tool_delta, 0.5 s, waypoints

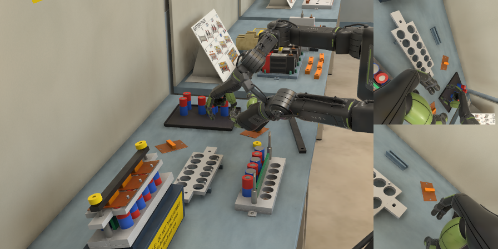R 91 706 1656, -1 100 0, -98 0 20, 43, tips 15 18 124, 24 76 125, 7 76 125, -10 40 66, -22 39 59. L 142 577 1432, -7 0 100, 61 -79 4, 46, tips 15 -16 124, 24 -77 125, 7 -77 125, -10 -41 66, -21 -39 60. Base. Camera 822, -2 40 91, 100 4 0

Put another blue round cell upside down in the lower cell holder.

R332622497500500497501t500500500i500500500m500500500r500500499l501500499 L498501502500500500501t500500500r500500500l500501500
